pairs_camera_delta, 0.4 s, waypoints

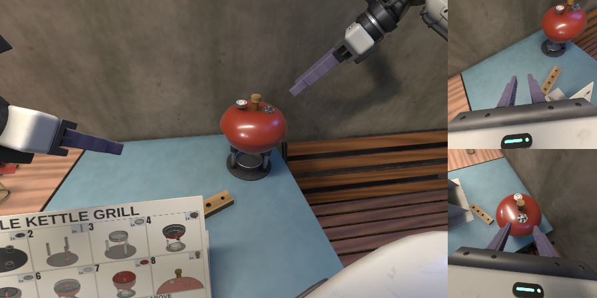R 203 -172 488, -52 44 73, 47 -56 68, 61. L -238 -5 368, 21 16 96, 95 20 -24, 30. Base. Head -27 40. Camera 516, 0 -77 -64

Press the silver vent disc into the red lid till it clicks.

R: position x=+21 y=-5 z=-19 rotation rx=-0.2 ry=+0.0 rz=-0.1 grip=+9 | L: position x=+0 y=+0 z=+1 | base forward=+0 left=+0 turn_left=+0.0 | head pan=-0.1 tilt=+0.0
